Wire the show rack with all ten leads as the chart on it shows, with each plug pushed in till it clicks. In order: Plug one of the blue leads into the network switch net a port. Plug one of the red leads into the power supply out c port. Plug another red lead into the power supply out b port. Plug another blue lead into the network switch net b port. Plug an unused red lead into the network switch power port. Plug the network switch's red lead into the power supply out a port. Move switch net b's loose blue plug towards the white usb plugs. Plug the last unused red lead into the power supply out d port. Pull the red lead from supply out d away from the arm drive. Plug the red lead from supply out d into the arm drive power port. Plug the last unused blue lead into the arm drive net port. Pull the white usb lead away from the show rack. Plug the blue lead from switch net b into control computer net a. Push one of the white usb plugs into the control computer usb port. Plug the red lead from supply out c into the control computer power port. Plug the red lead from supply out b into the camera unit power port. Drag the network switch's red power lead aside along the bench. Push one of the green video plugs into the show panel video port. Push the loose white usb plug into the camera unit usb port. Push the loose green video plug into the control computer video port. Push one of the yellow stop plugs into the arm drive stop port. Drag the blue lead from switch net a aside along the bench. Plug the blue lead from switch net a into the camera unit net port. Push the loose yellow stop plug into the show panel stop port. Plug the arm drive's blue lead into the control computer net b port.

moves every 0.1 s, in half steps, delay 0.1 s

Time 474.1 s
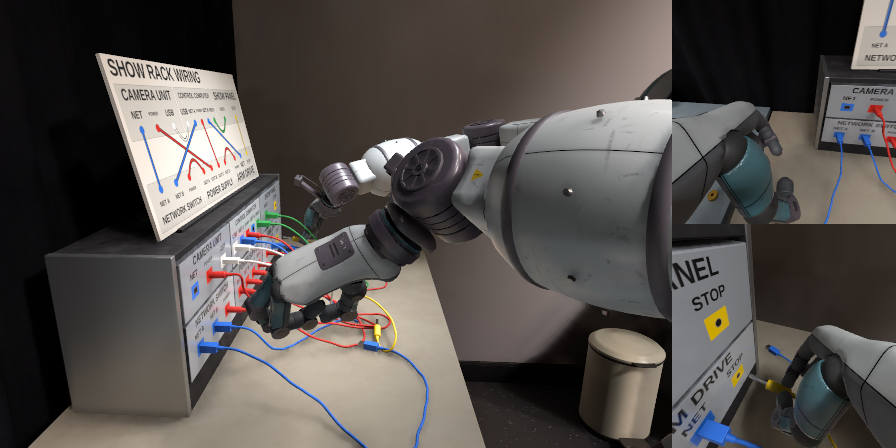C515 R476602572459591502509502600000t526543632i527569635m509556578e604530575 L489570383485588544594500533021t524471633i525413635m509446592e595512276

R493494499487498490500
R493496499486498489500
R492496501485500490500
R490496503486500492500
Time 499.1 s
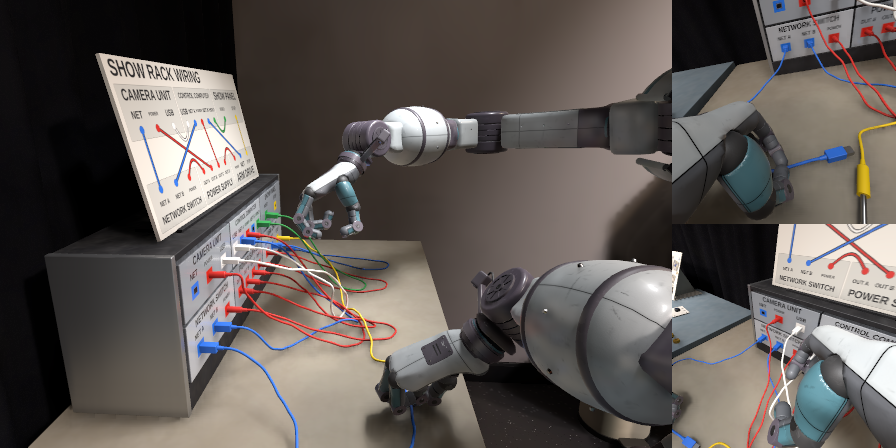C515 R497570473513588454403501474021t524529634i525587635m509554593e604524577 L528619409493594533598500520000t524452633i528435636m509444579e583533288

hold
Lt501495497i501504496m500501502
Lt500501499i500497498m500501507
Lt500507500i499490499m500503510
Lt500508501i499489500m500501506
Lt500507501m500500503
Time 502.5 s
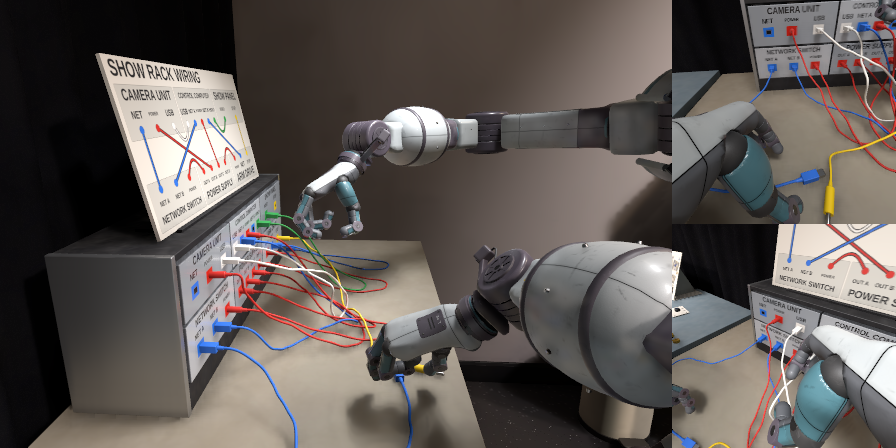C515 R497570473513588454403501474021t524529634i525587635m509554593e604524577 L527608418494588546599500513045t522487652i521397654m509446593e584531287

Lt500502501
Lt499502500
L498500503
L493502509502500501500
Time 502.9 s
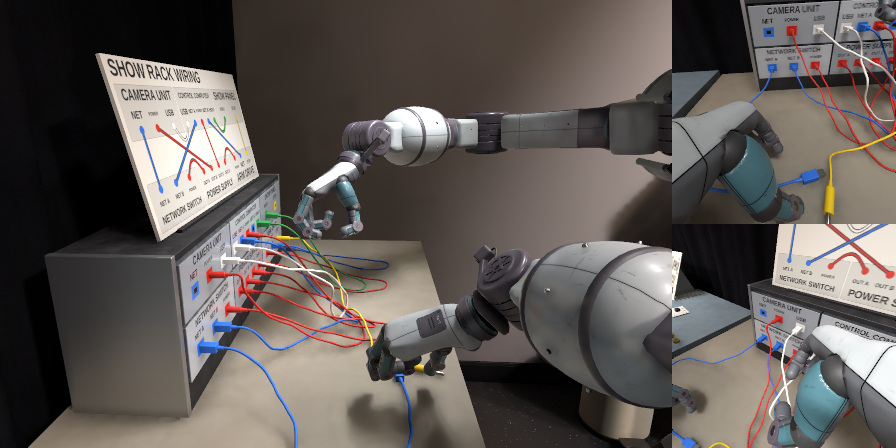C515 R497570473513588454403501474021t524529634i525587635m509554593e604524577 L527608418494588546599500513047t522488653i521396655m509446593e584531287

L485504519e484500513
L479504527503498500500e476502524
L474504533503498500500e472504529
L473508534
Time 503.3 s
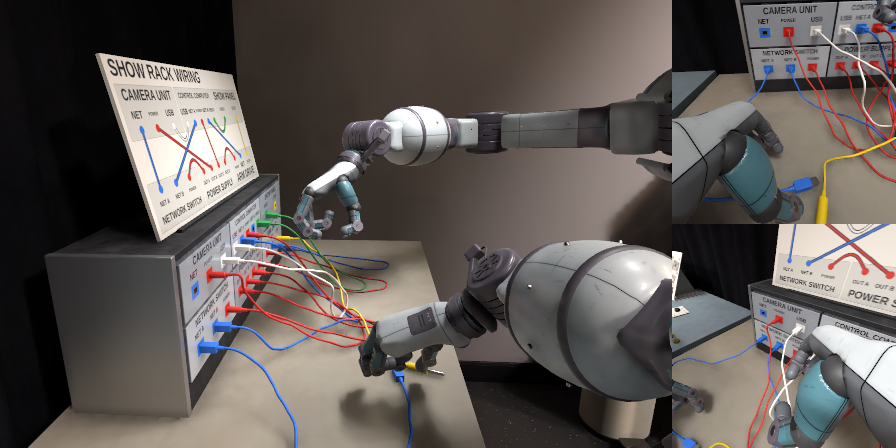C515 R497570473513588455403501474021t524529634i525587635m509554593e604524577 L524609422493587548599500514047t521488653i521396655m509446593e580531290

L475512531
L480522525
L496524512
L516522500
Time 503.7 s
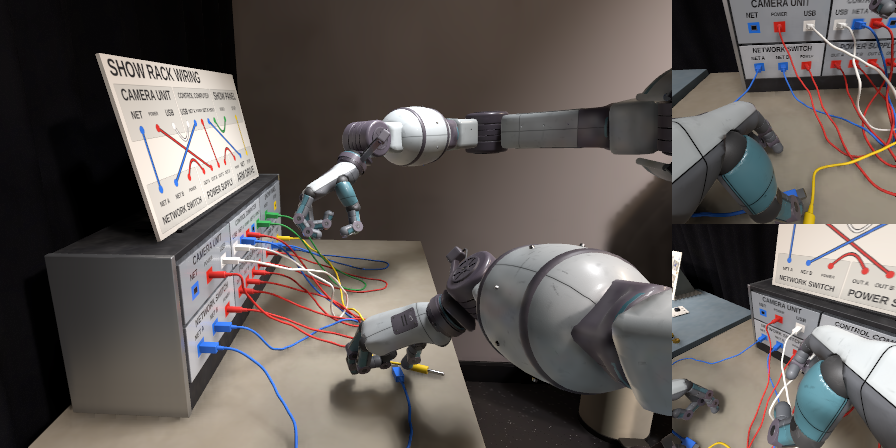C515 R497570473513588455403501474021t524529634i525587635m509554593e604524577 L519612428494587548599500514047t521488653i521396655m509446593e575534297

L532514492e513510487
L541506490e515506484
L539504493e513506487
L527504496e509504489
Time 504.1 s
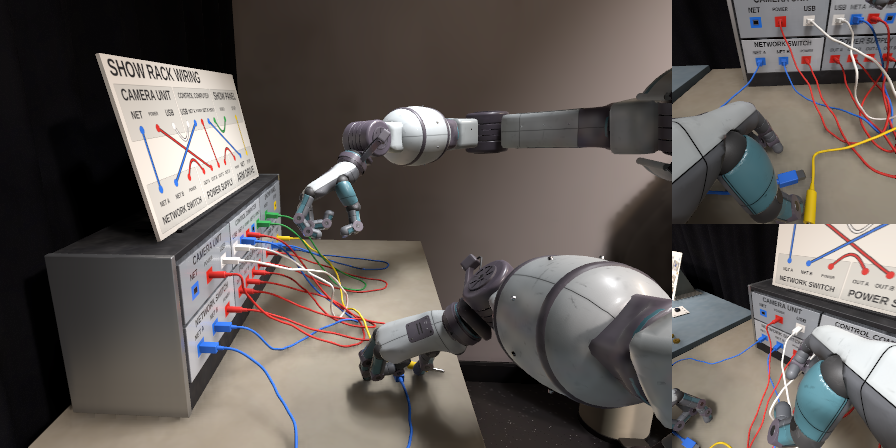C515 R497569473513588454403501474021t524529634i525587635m509554593e604524577 L526614427493587548599500514046t523487653i521396655m509446593e577536295

L515504497e505502494
Lt498502501e502500497
hold
Lt497502501
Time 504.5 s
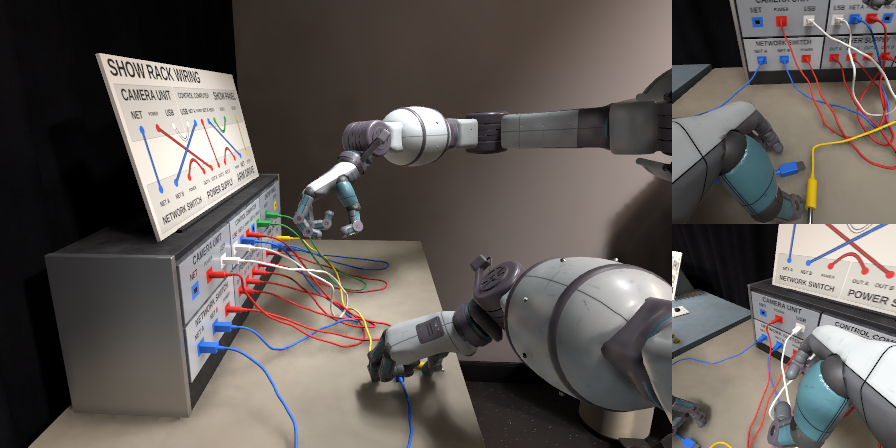C515 R497569473513588454403501474021t524529634i525587635m509554593e604524577 L528614426493587548599500514046t523487653i521396655m509446593e578537294

Lt497502499i500501499
L499504502t498499495i500504493
L498504503t500495488i502507488
L496504502t502490482i503508484
L495504503t502491484i503509487
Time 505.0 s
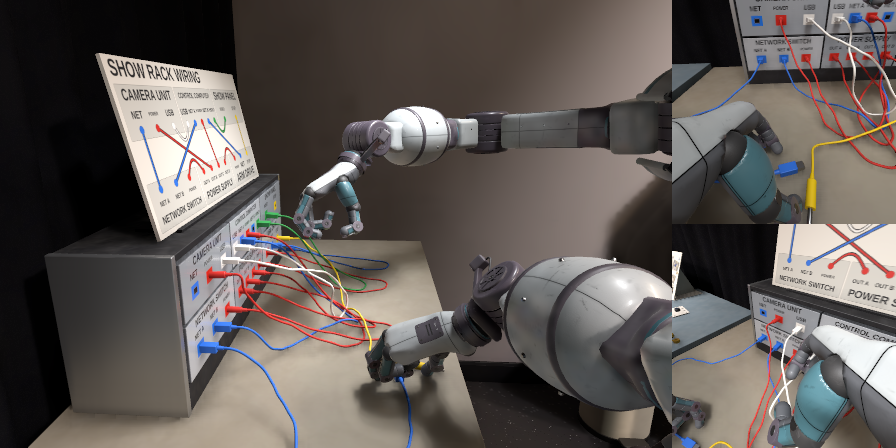C515 R497570473513588454403501474021t524529634i525587635m509554593e604524577 L528615427494587548599499514041t522485649i522401648m509446593e578537294

L493508505499502502500t501492491i502509493
L493510505t500492497i501510498
L493512502t500491499i501506499
L496514502t500498500i500501499
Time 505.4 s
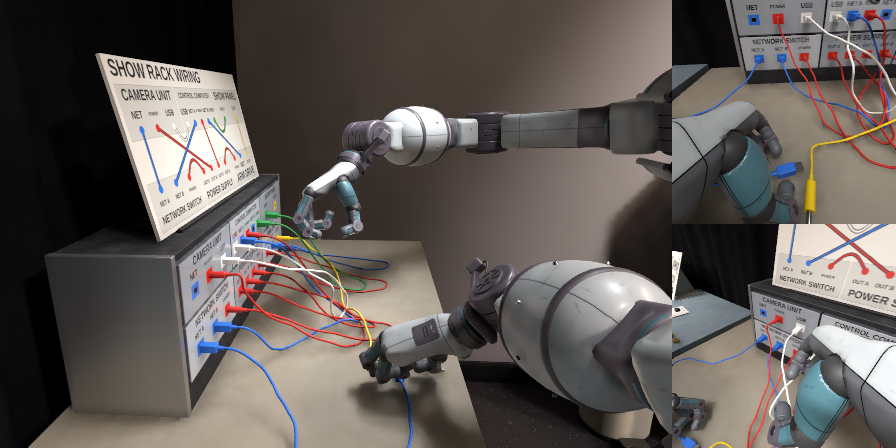C515 R497569473513588455403501474021t524529634i525587635m509554593e604524577 L527616428493588548599500513024t524473634i525413636m509446593e577538296

L499516502t500497498i501507497m500500498
L500516500t500502500i500502501m500500501
L498512499t500498500i500501501m500500501
L498510499t500496499i500503499m500500501
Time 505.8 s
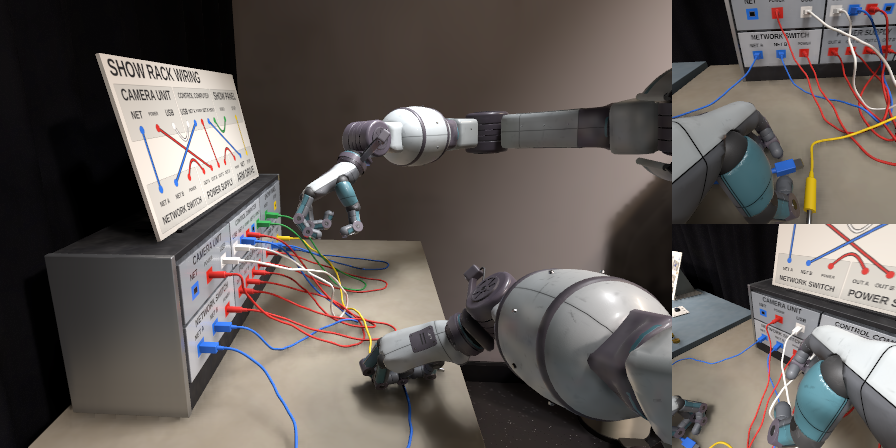C515 R497569473513588454403501474021t524529634i525587635m509554593e604524577 L526620428493588548599500513016t524469632i526419634m509446592e577540296

L500512500t501488497i502511495m500500496
L497514500
Lt501483495i503515494m500500496e496498502
L498508499t501480493i503517492m500500496
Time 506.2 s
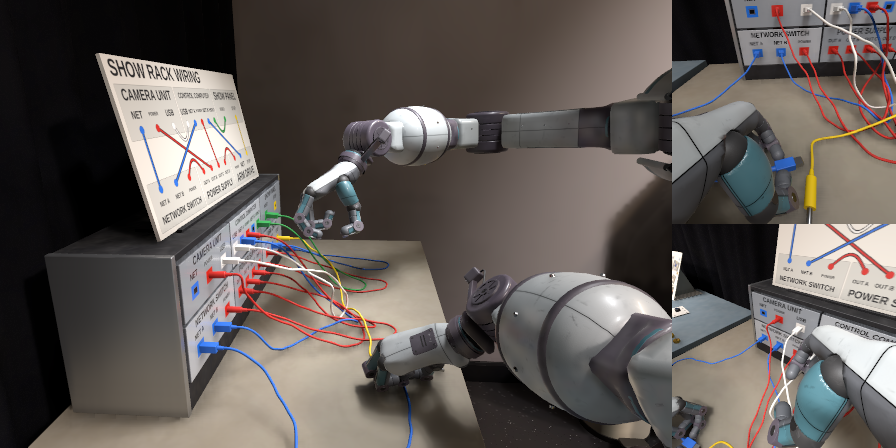C515 R497569473513588454403501474021t524529634i525587635m509554593e604524577 L526620428494587548599500513003t526460630i527427631m509446590e577540296

Lm500500496
Lt500479491i502520490m500500496
Lt500479490i500522488m500500496
Lt501478489m500500496
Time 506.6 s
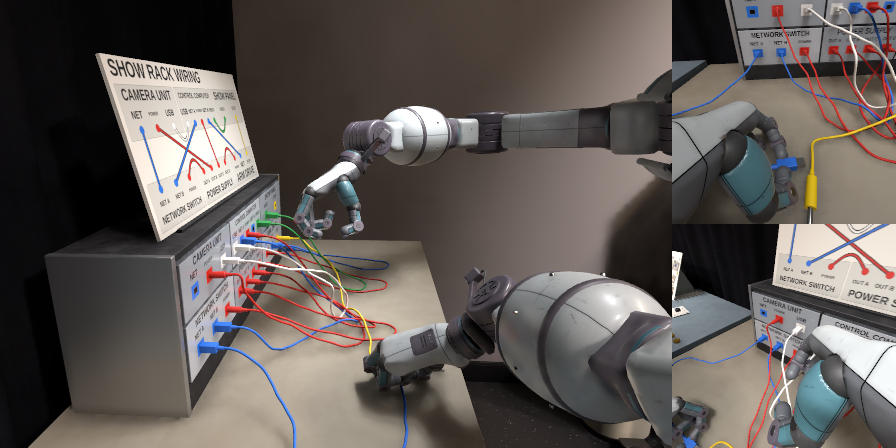C515 R497569473513588454403500474021t524529634i525587635m509554593e604524577 L527620428493587548599500513000t527457631i531427633m509446585e577539296

Li502523486m500500496
hold
Lm500499498
L498510499
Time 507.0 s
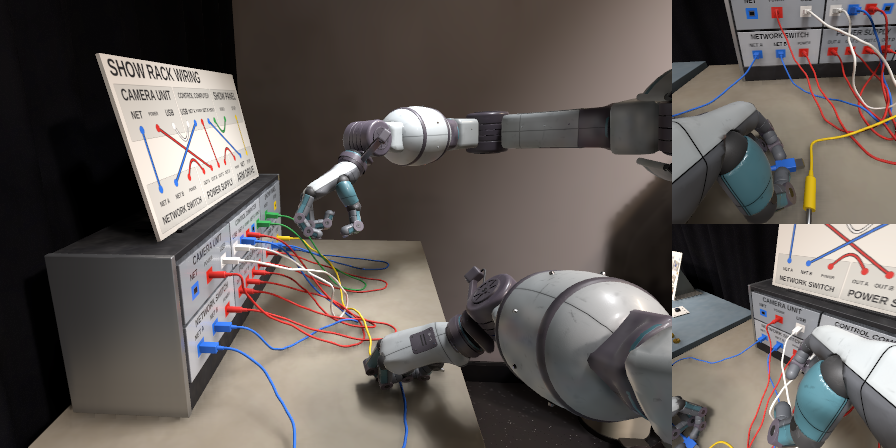C515 R497569473513588454403500474021t524529634i525587635m509554593e604524577 L526620428493587548599501513001t525457632i528427634m509445580e577539297

L498506499
L498496499
L497482498
L491450498i504523485m500499499
L481416498t503482490i503520487m500499498e496448489
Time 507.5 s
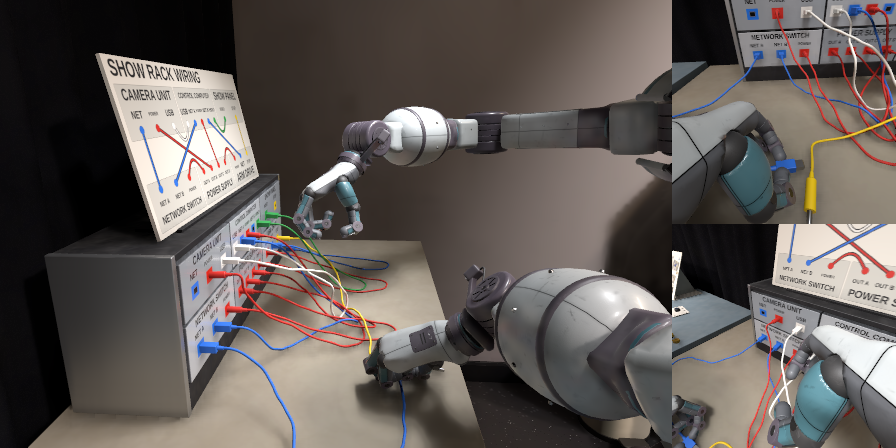C515 R496570473513588454403501474021t524529634i525587635m509554593e604524577 L526618428493588548599500513001t525457632i528427635m509445579e577539296

L459402493t503485493i502517490m500499497e492432494
L432404489t503489495i502513492e492432494
L410414485500494500500t502491496i499512493e488442506
L401424483501484498500i494510493m500500501e482454516
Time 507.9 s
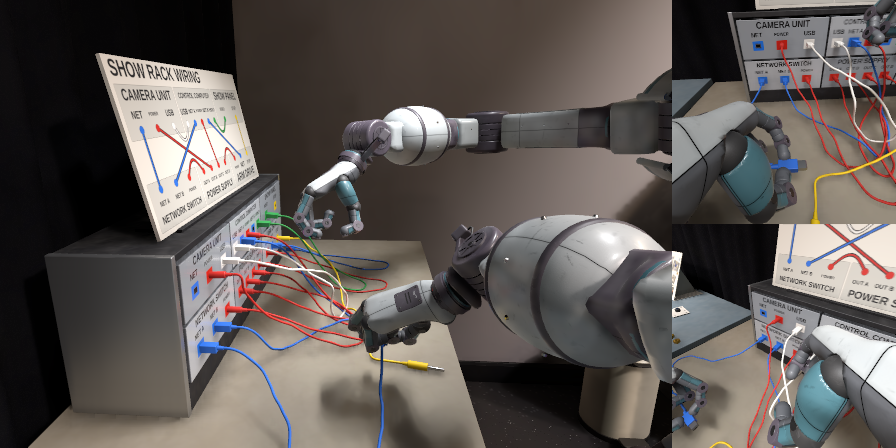C515 R497569473513588454403501474021t524529634i525587635m509554593e604524577 L515597426493587548599501514001t525458633i532428635m509443576e575524295

L403432484501460498500t502489495i500512493e468468534
L412438486500434500500t502489495i501511494e450480560
L416440490497420500500t502486494i502512493m500501501e436488587
L417442493497416500500t503484492i503515491e431486603
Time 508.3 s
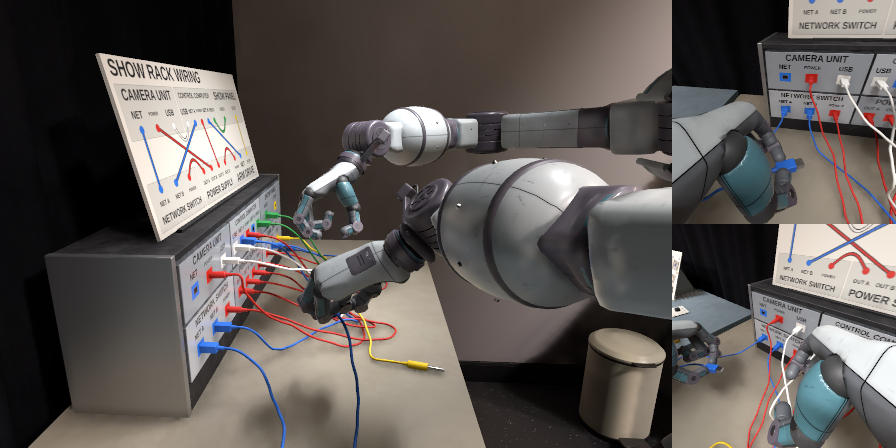C515 R497570473513588455403501474021t524529634i525587635m509554593e604524577 L496585422481587545591499541002t525458633i527428635m509443577e569519301

L413452494497416500500t503481490i504517489e431486616
L406462497497416500500t503479488i504519487e432492635
L403478503497418500500t504476487i505522486e438500642
L405498507497422500500i505522485e447512647
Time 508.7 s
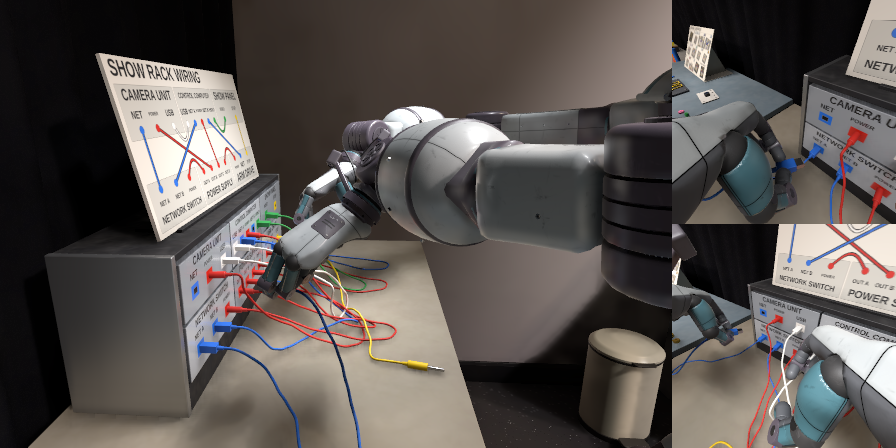C515 R497569473513588455403501474021t524529634i525587635m509554593e604524577 L476574420459588526551498586002t526458633i527428634m509444578e555517324

L421514509496442502500t504474486i505524485e463518624
L441520507496466502500i505524484e479516588
L460518502496484502500e490512551
L476514501e495508529
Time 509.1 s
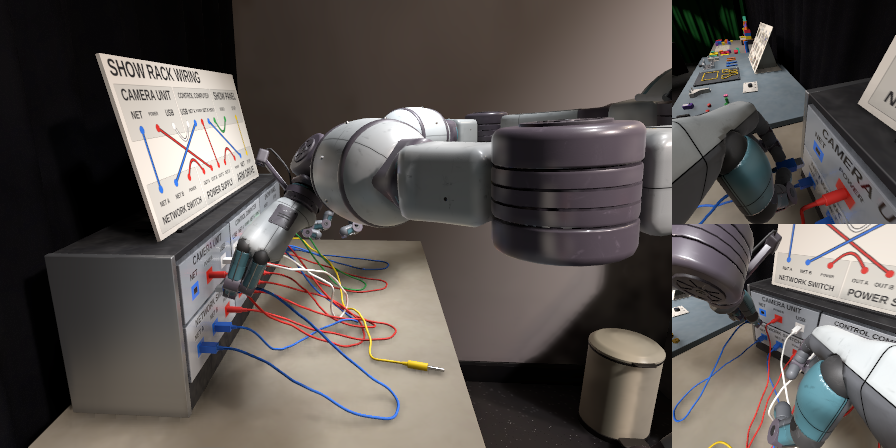C515 R496570474513588454403501474021t524529634i525587635m509554593e604524577 L458575420453588506512499599001t526458633i527428635m509444578e547519349

L487510500
L492506501t503478488i504521487m500499499
Lt502482491i503518490m500499498
Lt502486493i503514492
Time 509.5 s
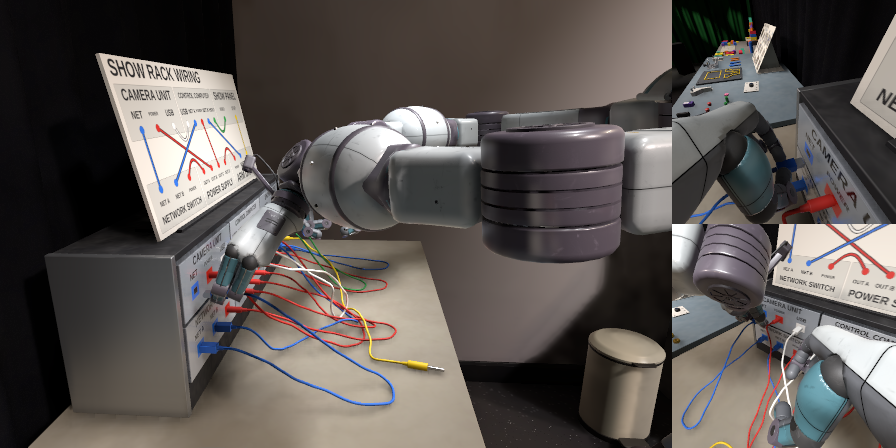C515 R497569473513588455403501474021t524529634i525587635m509554593e604524576 L454577420452588504509500600001t526458633i527428635m509444578e547520353

Lt500487494i502513494
Lm500500501
hold
hold
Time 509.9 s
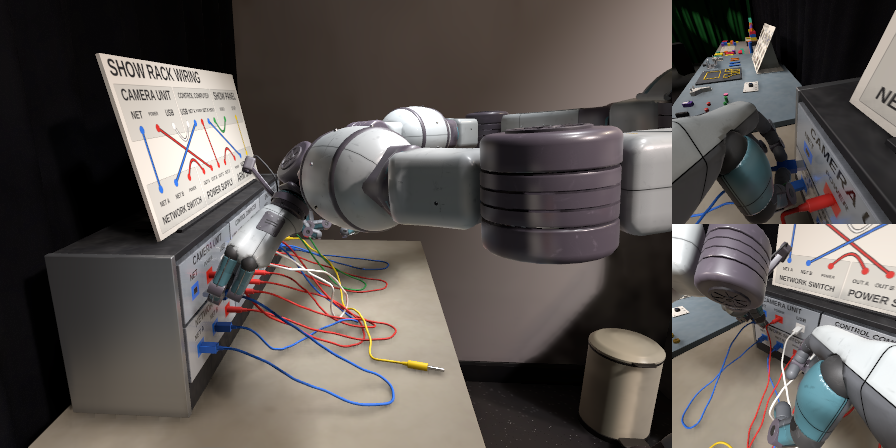C515 R497569473513588454403501474021t524529634i525587635m509554593e604524577 L454577420452588504509500600001t524458633i529428636m509443577e547520353

L498498499500496500500
L500496497500490500500
L499494494499486502500
L498492493498482503500
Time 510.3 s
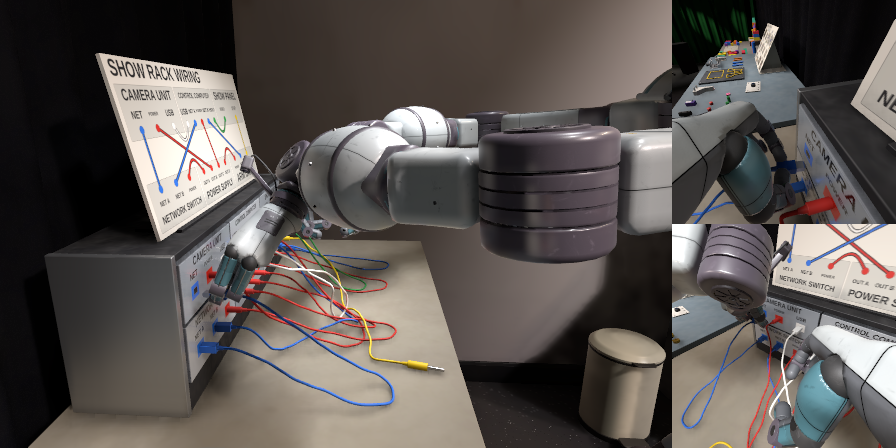C515 R497570473513588454403501474021t524529634i525587635m509554593e604524577 L454577420452588503506500600002t524458633i528428636m509443577e546521354

L498492493499484502500
L500496497497488500500
L500498497
L500500500500498500500
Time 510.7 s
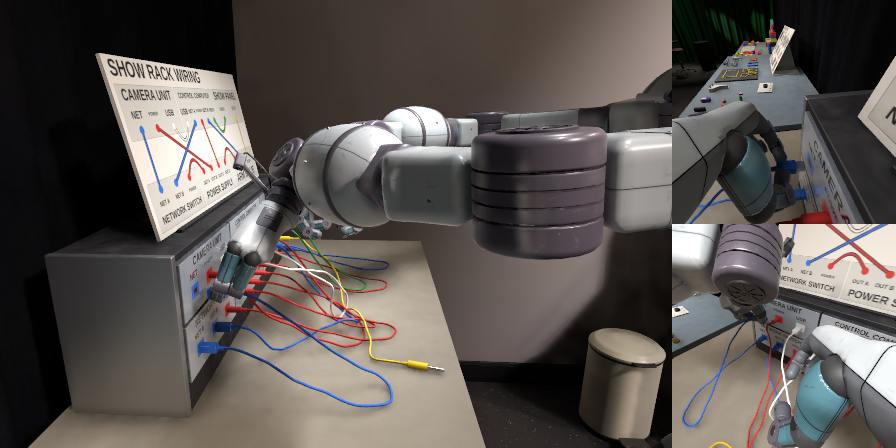C515 R497570473513588455403501474021t524529634i525587635m509554593e604524577 L454575418451587495494502600002t524458633i528428636m509443577e546521358

hold
hold
L498498499497500500500
L497498500494500501500
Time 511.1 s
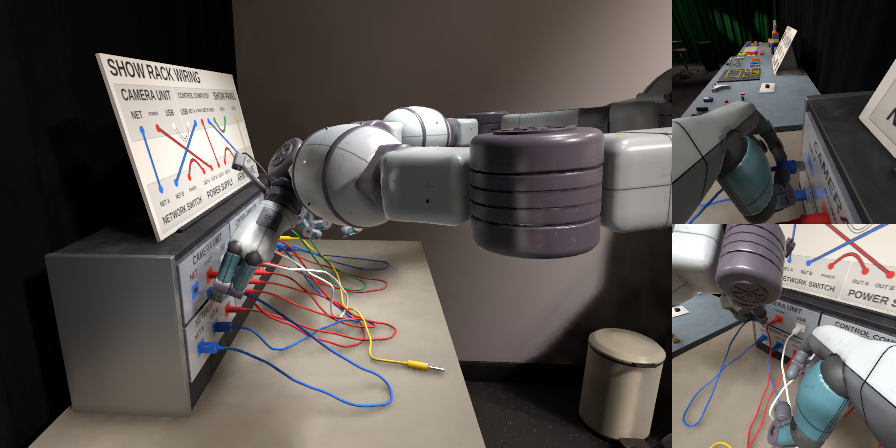C515 R497569473513588454403501474021t524529634i525587635m509554593e604524577 L454575418451587496494502600002t524458633i528428636m509443577e546521358

L496498502492500504500
L495496503489500504500
L495498503
L493500502497500500500
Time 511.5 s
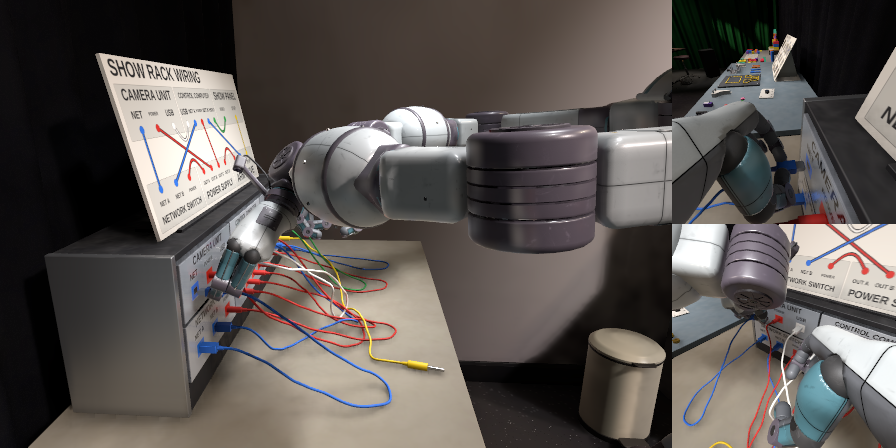C515 R497570473513588455403501474021t524529634i525587635m509554593e604524577 L453575418449586491494507600002t524458633i528428636m509443577e546521361

L493502499
L494500501e499492504
L496500502
L497498500
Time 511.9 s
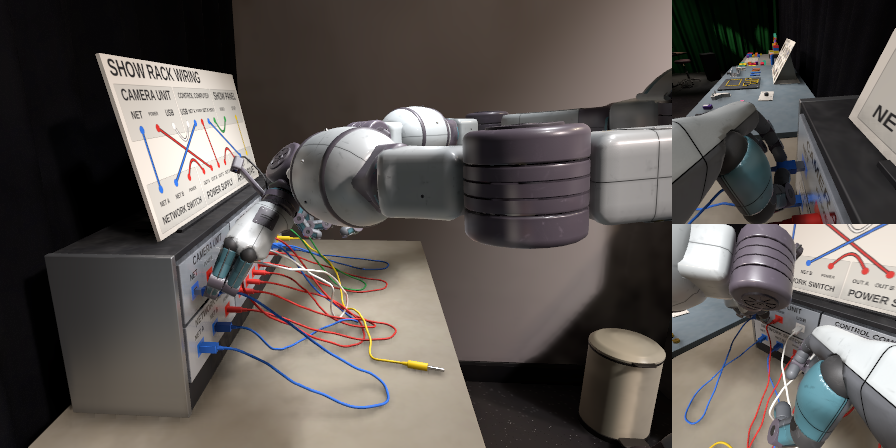C515 R497570473513588455403501474021t524529634i525587635m509554593e604524577 L451575418449586489494509599002t524458633i528428636m509443577e545520363

hold
hold
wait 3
L497500500
L496500499
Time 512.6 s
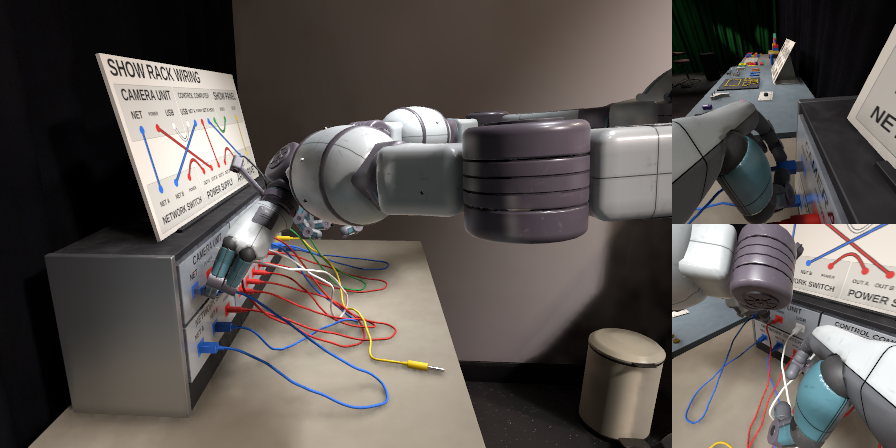C515 R497569473513588454403501474021t524529634i525587635m509554593e604524577 L451575418449586490494509599001t524458633i528428636m509443577e545519363

L493500499500502500500t502486494i501514492m500501501
L490500500t503483492i502516490
L487502500t504481491i503519489
L486502502t505478489i505521487
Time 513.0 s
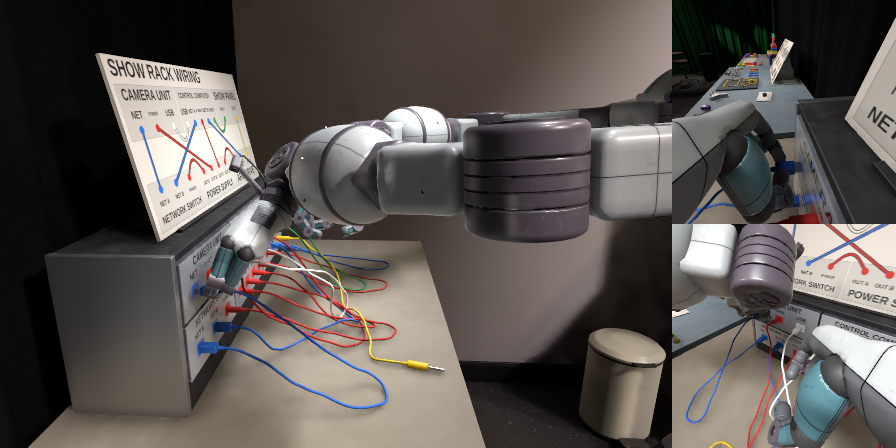C515 R497569473513588454403501474021t524529634i525587635m509554593e604524577 L451574418449586490495509599001t522457633i527428636m509444578e545519363

L483502502t506476487i505524484
L479504501t507474486i505526482
L479506501
L480504502
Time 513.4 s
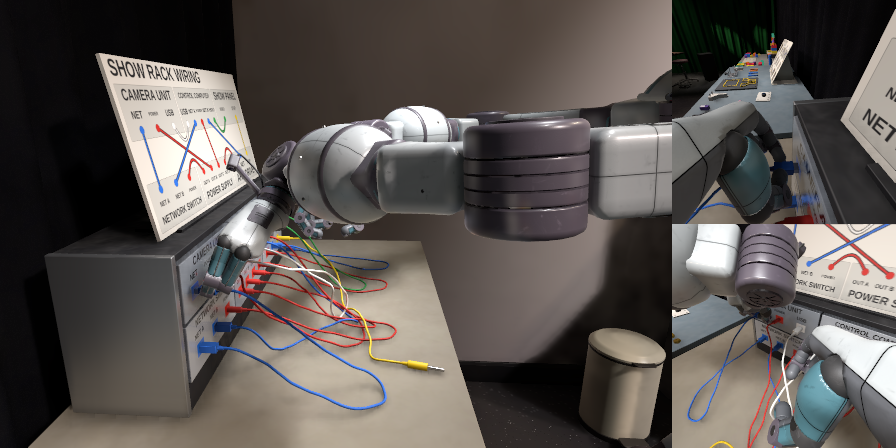C515 R497569473513588455403500474021t524529634i525587635m509554593e604524577 L449574419449586490495508600000t521457632i527427636m509444578e545520365

L479502501t508475486
L479504501
L479504501
L482504501
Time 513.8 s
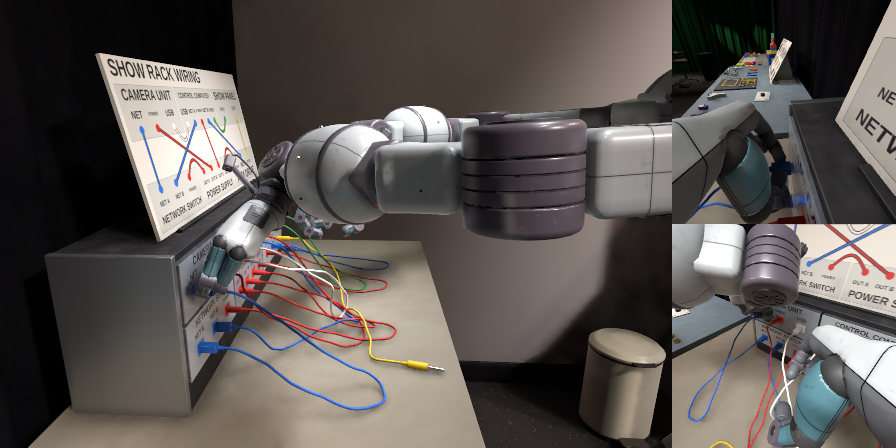C515 R497569473513588455403500474021t524529634i525587635m509554593e604524577 L447574419449585490495508600000t519457632i527428636m509444578e545520366

hold
hold
L487504500
hold
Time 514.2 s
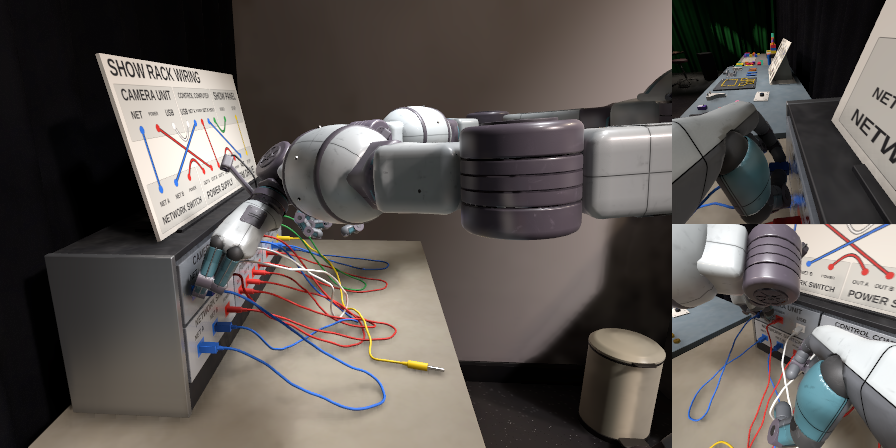C515 R497569473513588455403500474021t524529634i525587635m509554593e604524577 L446574419449585490495508600000t519457632i527428636m509444578e545520366

hold
hold
hold
L497502500
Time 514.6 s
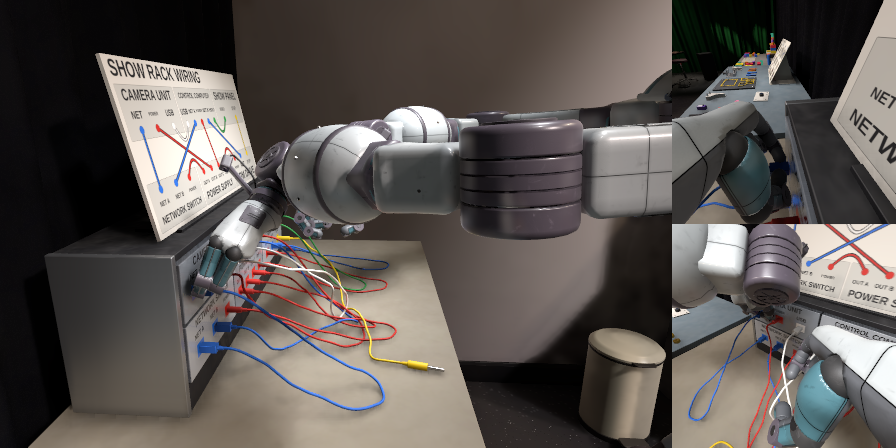C515 R497569473513588454403500474021t524529634i525587635m509554593e604524577 L446574419449585490495508600000t520457632i527428636m509444578e545520367

hold
hold
hold
L500500500
hold
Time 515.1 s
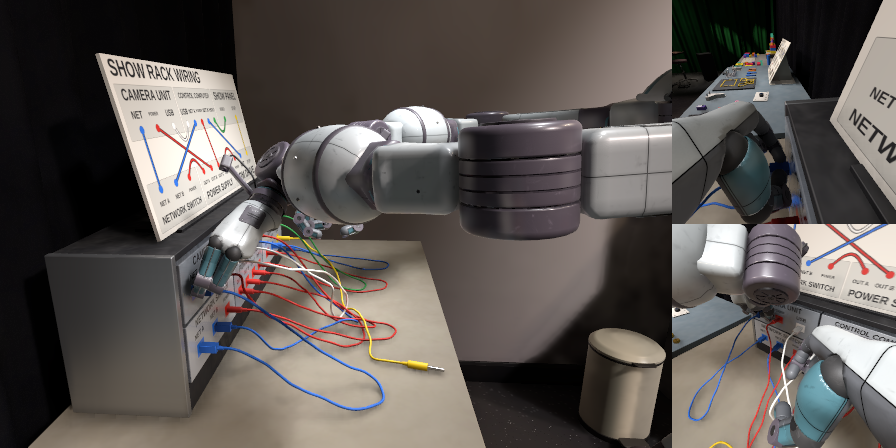C515 R497569473513588454403501474021t524529634i525587635m509554593e604524577 L446574419449585490495508600000t520457633i527428636m509444578e545520366

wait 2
Lt507475486i505524484
Lt503487494i502513493
Lt500501500i500501500
Li500499500
Lt500501500
Lt500501500i500499500
Lt501502500i500499500
Lt501506500i499494499m500500502
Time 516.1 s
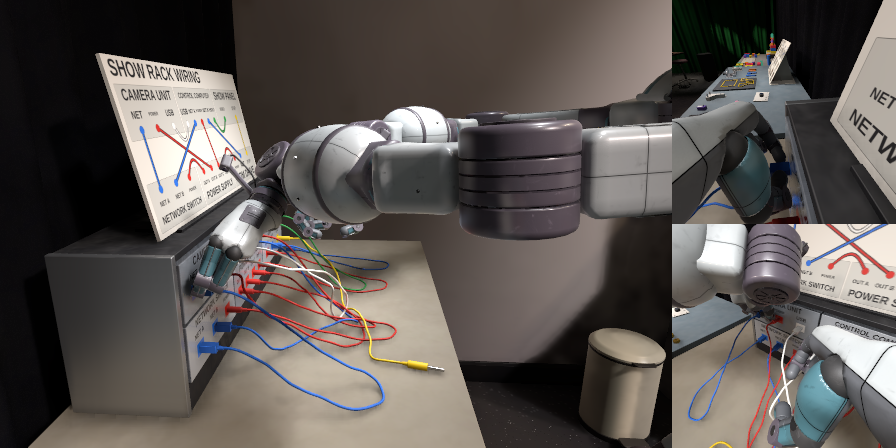C515 R497569473513588454403501474021t524529634i525587635m509554593e604524577 L446574419449586490495509599003t520459633i527426637m509444578e545520366

Lt503508500i499491498m500501507
Lt503505500i499493499
Li500497500m500500507
L499502502t502500501i500501500m500500507
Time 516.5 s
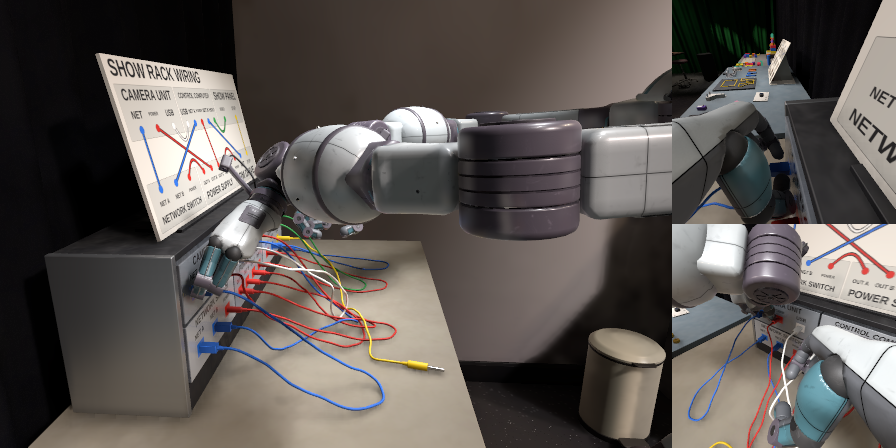C515 R497570473513588454403501474021t524529634i525587635m509554593e604524577 L446574419449586490495509599013t522465633i526418635m509445584e545520366

L497504500500502500500t502500501i500501500m500500507
L501506498503506500500
L511506496504508498500
L517506495505510497500
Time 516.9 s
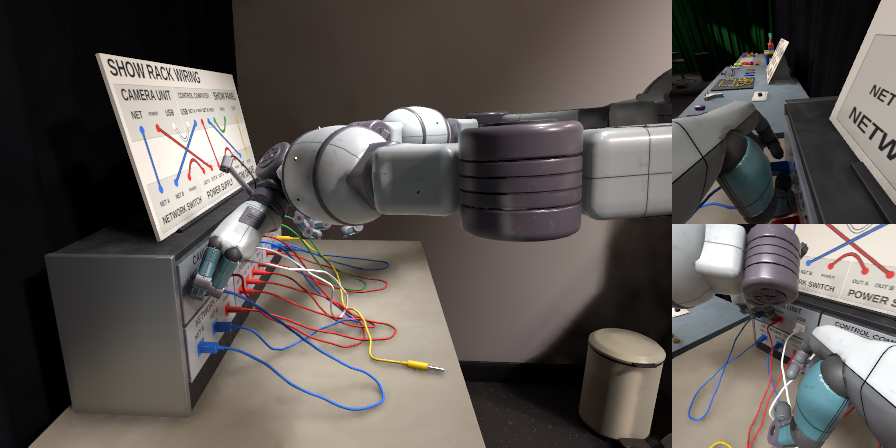C515 R497570474513588454403501474021t524529634i525587635m509554593e604524577 L446575419449586492497508600012t524465633i526419635m509445592e545520365

L519506495508512496500m500500501
L519504495508512496500t499500500
L518504496505510497500
L512502497504506498500
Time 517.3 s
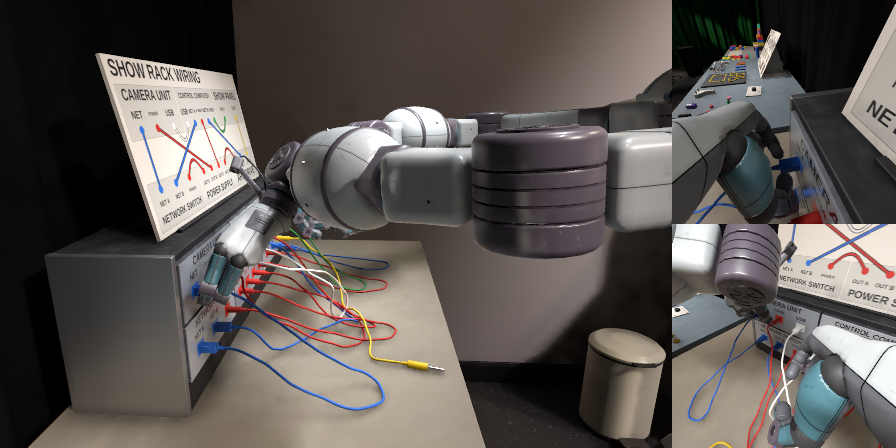C515 R497569473513588454403501474021t524529634i525587635m509554593e604524577 L451576418451587501506502600012t524465634i526419635m509445593e546521354

L508502499504504498500
hold
hold
hold
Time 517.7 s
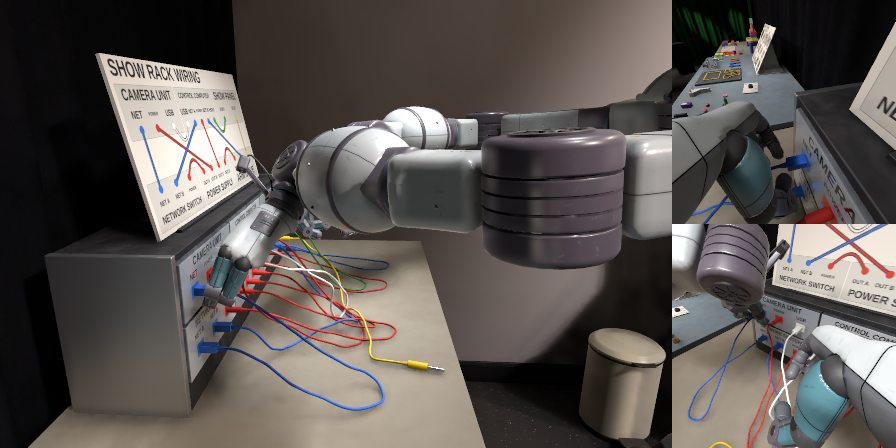C515 R497570473513588454403501474021t524529634i525587635m509554593e604524577 L452577418452588504509500600012t524465634i526419635m509445593e547521352

Lt500497500i500504500
Lt500495500i500505500
hold
Li501505500
Li501505500
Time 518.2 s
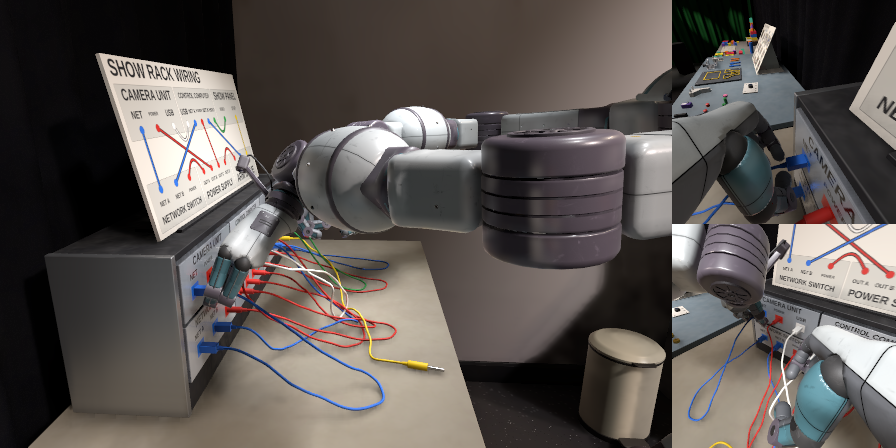C515 R497570473513588454403501474021t524529634i525587635m509554593e604524577 L452577418452588504509500600006t524461634i526423635m509445593e547521352

Lt500498500i501505500
Lt500497500i500505500
Lt500496500i500505500
Lt500496499i500505500
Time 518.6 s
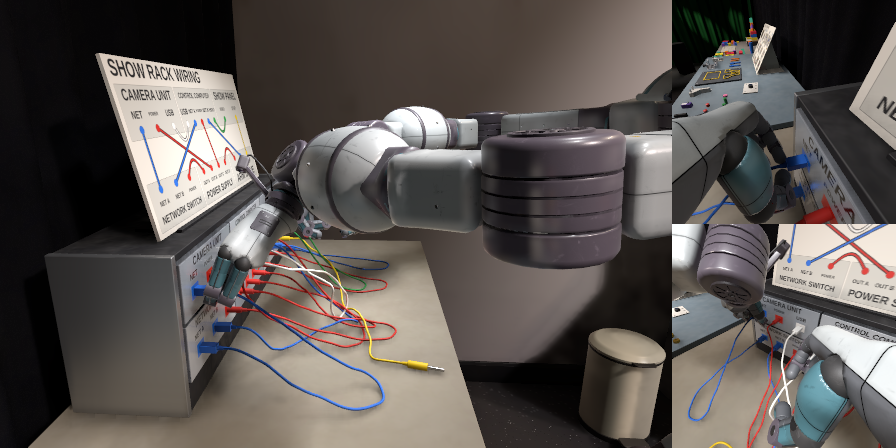C515 R497570473513588454403501474021t524529634i525587635m509554593e604524577 L452577418452588504509500600000t524458634i527430635m509445593e547521352

Lt500495500i500501500
Lt501497498i501503498m500500499
Lt501492496i502508496m500500496
Lt501490495i502511495
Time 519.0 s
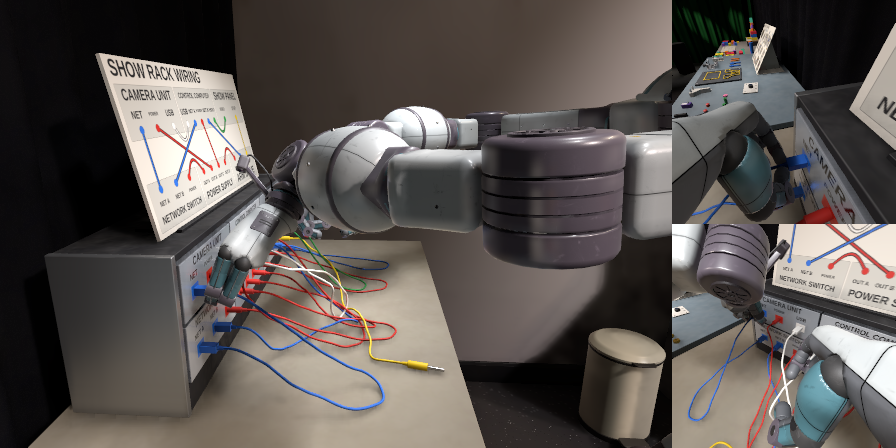C515 R497569473513588454403501474021t524529634i525587635m509554593e604524577 L452577418452588504509500600000t524455634i527431636m509445593e547521352

L500500500t501493496i501508496m500500496
Lt501492496i501509496m500500496
Lt501490495i502510495m500500496
Lt501489494i502511494m500500496
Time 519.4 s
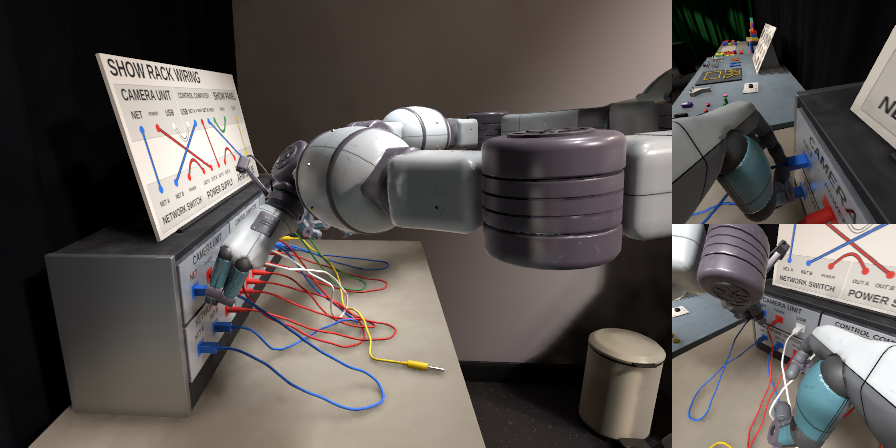C515 R497569473513588454403501474021t524529634i525587635m509554593e604524577 L452577418452588504508500600000t524454633i528433635m509445588e547521352

Lt502487493i503512493m500500496
Li503513493m500500496
L497500500t503479488i504519487m500500496
L496498502t503475485i505523484
